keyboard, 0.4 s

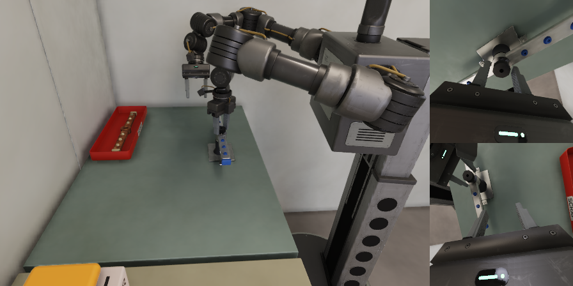R -72 398 1058, 3 87 -49, -100 0 -5, 60. L 28 483 924, 0 100 0, 65 0 76, 46. Base. Camera 1442, 0 51 86, 100 -1 0

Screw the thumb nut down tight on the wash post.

L> x46
